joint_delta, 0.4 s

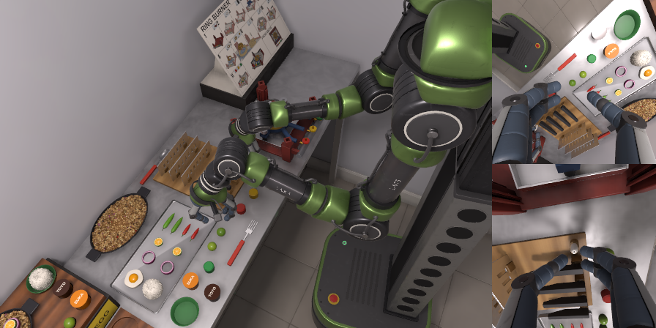R joints -27 8 85 -29 -63 -132, 540 -39 921, 1 0 -100, -97 25 -1, 18, tips 0 -18 146, 12 17 147, -12 18 147. L joints 4 1 119 -19 -85 -155, 502 284 1073, 0 0 -100, 84 55 0, 39, tips 0 28 145, 12 -28 146, -12 -27 147. Torso joints 786. Base. Camera 180 736 2011, 25 -54 -80, -95 -31 -9

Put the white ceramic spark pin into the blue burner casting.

R502503462496527514486t500507500i500493500m500493500 Lt500500500i500500500m500500500 B500500500
